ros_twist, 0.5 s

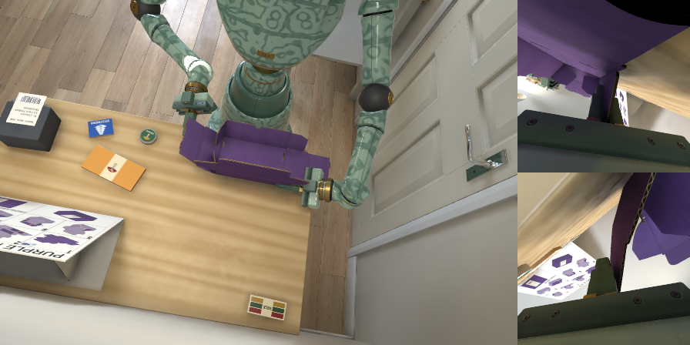R 491 -162 77, 99 10 -7, -6 91 41, 0. L 559 141 33, -2 -92 -38, 97 7 -22, 3. Base. Camera 933 38 948, -40 3 -92, -21 97 13

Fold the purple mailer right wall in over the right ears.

right_twist: {linear: {x: -0.002, y: 0.019, z: 0.022}, angular: {x: 0.10, y: 0.01, z: -0.01}}
right_gripper: {position: 0.000}
left_twist: {linear: {x: 0.000, y: -0.002, z: 0.000}, angular: {x: 0.03, y: -0.01, z: 0.00}}
left_gripper: {position: 0.000}
cmd_vel: {linear: {x: 0.000, y: 0.000}, angular: {z: 0.000}}
